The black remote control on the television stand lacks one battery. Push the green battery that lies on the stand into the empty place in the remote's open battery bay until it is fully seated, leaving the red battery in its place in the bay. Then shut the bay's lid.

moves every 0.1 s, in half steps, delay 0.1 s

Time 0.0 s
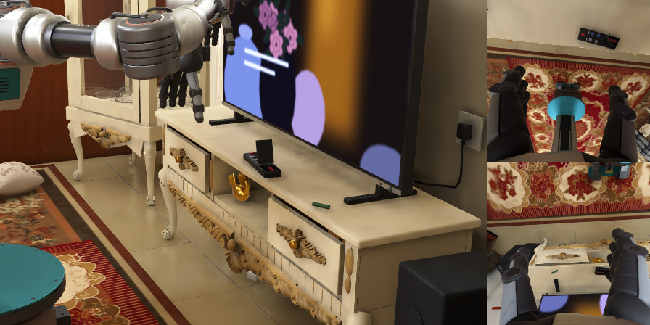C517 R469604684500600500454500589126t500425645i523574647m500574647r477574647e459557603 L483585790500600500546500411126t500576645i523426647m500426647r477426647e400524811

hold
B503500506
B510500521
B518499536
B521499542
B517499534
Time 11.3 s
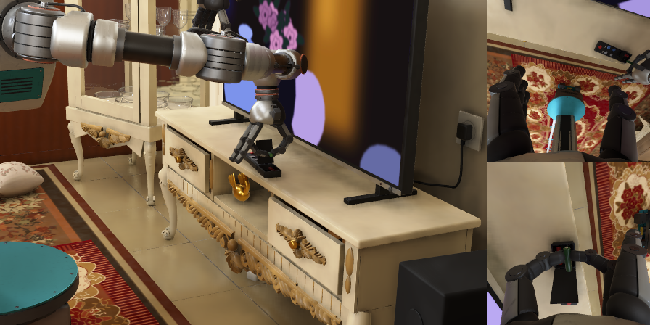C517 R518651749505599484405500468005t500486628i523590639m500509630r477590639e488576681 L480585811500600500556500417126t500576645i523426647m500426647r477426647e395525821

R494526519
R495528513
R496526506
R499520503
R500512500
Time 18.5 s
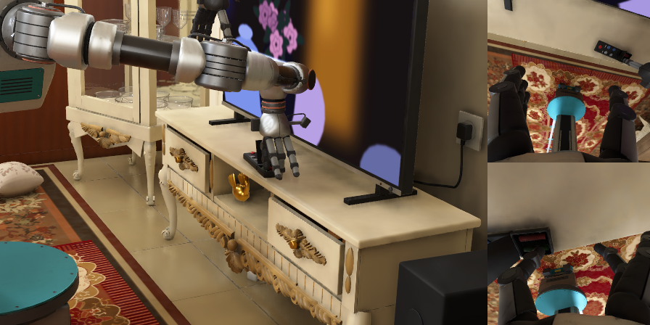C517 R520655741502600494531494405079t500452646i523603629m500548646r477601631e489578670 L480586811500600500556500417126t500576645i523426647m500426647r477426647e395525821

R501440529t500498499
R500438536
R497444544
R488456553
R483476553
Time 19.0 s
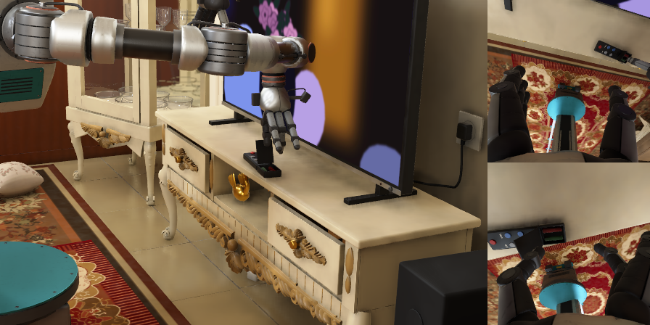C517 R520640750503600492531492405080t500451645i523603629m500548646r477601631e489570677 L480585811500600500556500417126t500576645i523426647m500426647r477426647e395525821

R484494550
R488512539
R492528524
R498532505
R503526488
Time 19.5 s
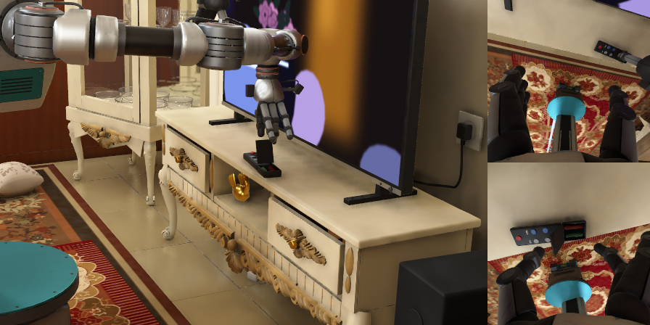C517 R517639761503600492531491405080t500451645i523603629m500548646r477601631e487571689 L480585811500600500556500417126t500576645i523426647m500426647r477426647e395525821

R507514474
R512502465
R514498460
R515496457
R514502455
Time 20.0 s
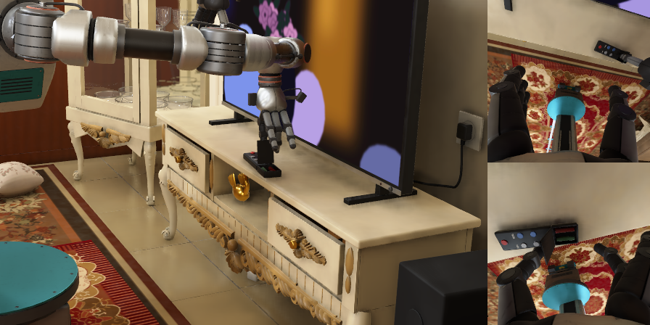C517 R519643754503600492531491405080t500451645i523603629m500548646r477601631e488572682 L480585811500600500556500417126t500576645i523426647m500426647r477426647e395525821

R514510455
R514518460
R512524465
R510528471
R506530477
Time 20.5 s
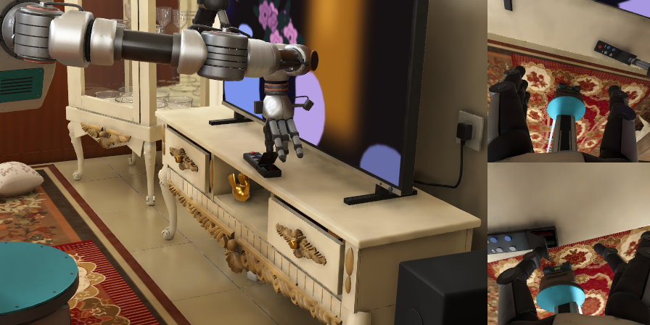C517 R523646743503600492531492405080t500451645i523603629m500548646r477601631e489573672 L480585811500600500556500417126t500576645i523426647m500426647r477426647e395525821

R506526484
R504522489
R501520493
R501520493
R500518496
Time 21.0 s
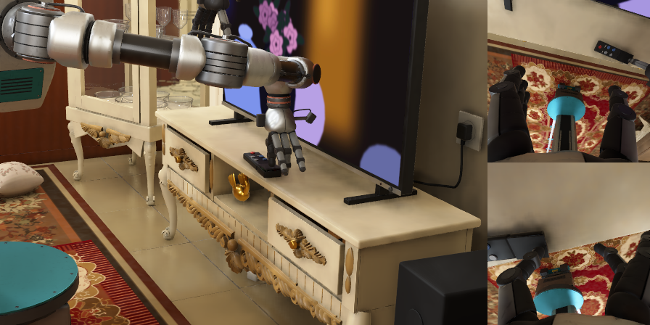C517 R524653739503600492531492405080t500451645i523603629m500548646r477601631e489576670 L480585811500600500556500417126t500576645i523426647m500426647r477426647e395525821

R499522494
R499526494
R498528492
R499530494
Rt500502501
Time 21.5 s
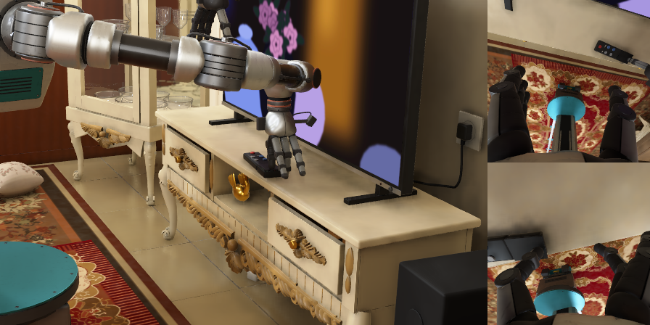C517 R524654738503600495531495405082t500449644i523603629m500548646r477601631e489578667 L480585810500600500556500417126t500576645i523426647m500426647r477426647e395525821

Rt500503501
R497524495
Rt500503501
Rt500504501
R499514498
R499498503t500504502e502488523
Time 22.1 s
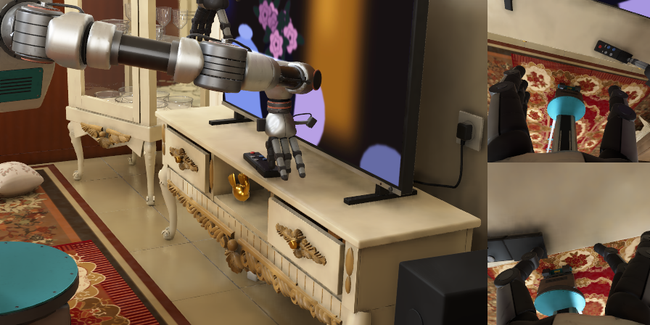C517 R524655738502600496531496405082t500449644i523603629m500548646r477601631e489578667 L480585810500600500556500417126t500576645i523426647m500426647r477426647e395525821

R500482504e503478521
R502468504t500504501
R499450503t500500499
R495434498
R483426493t500498499
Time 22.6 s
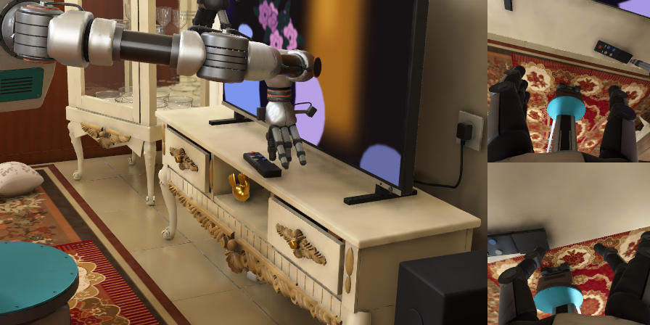C517 R524646738503600493531492405078t500452645i523603629m500548646r477601630e489573669 L480585811500600500556500417126t500576645i523426647m500426647r477426647e395525821

R468426484
R456434479
R452446474
R458460478
R469474486
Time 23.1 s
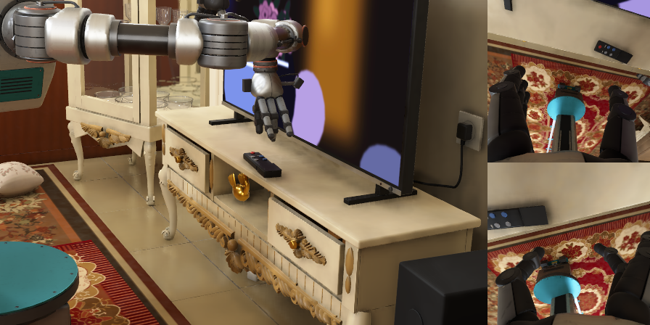C517 R514628733504600492531492405080t500451645i523603629m500548646r477601630e490564659 L480585811500600500556500417126t500576645i523426647m500426647r477426647e395525821

R483486493
R494496496
hold
hold
hold
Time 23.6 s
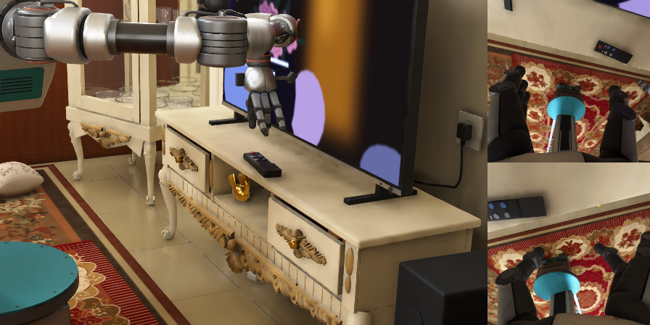C517 R511626732503600492531492405080t500451645i523603629m500548646r477601630e489563656 L480585811500600500556500417126t500576645i523426647m500426647r477426647e395525821

hold
hold
hold
hold
hold
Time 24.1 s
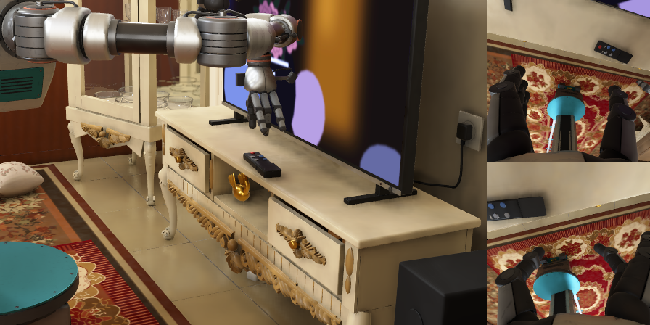C517 R511626732503600492531492405080t500451645i523603629m500548646r477601630e489563656 L480585811500600500556500417126t500576645i523426647m500426647r477426647e395525821

done
